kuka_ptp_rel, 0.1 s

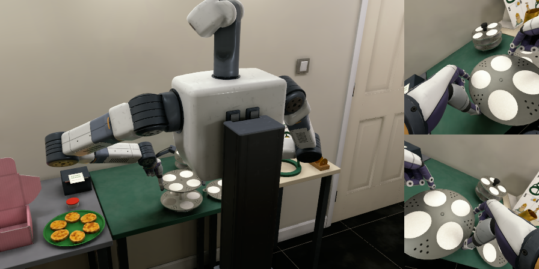R joints 18 39 -61 119 1 -68 81, 429 -88 124, 4 26 -97, 99 -11 1, 55, tips 9 -2 125, 14 92 127, 6 45 63, -10 43 56, -22 42 51. L joints 54 43 -97 111 16 -47 87, 457 67 124, -5 -26 -96, -97 24 -1, 54, tips 9 1 125, 13 -91 127, 6 -45 63, -11 -42 56, -22 -42 51. Torso joints 891. Base. Camera -887 499 937, 84 -38 -39, -41 -91 1

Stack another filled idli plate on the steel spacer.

R: PTP_REL {A1 -0.06, A2 -0.07, A3 -0.05, A4 -0.28, A5 -0.13, A6 0.25, A7 0.04}
R: GRIP(39.5)
L: PTP_REL {A1 0.72, A2 -0.09, A3 -1.04, A4 -0.26, A5 -0.28, A6 0.41, A7 0.85}
L: GRIP(39.3)
